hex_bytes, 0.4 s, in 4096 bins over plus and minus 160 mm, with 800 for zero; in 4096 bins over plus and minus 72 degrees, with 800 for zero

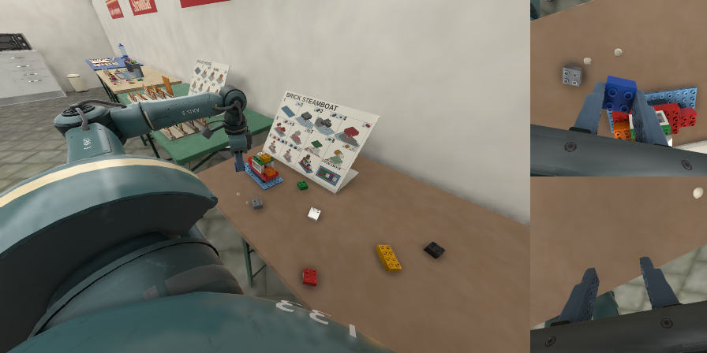R 461 373 -157, 0 100 0, 42 0 -91, 48. L -87 352 485, 0 100 0, -23 0 97, 31. Base. Head 47 40. Camera 1257, 0 64 77, 100 0 0

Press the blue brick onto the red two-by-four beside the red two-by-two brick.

80080080080080080090972F9747478047FA479D02800800800800800
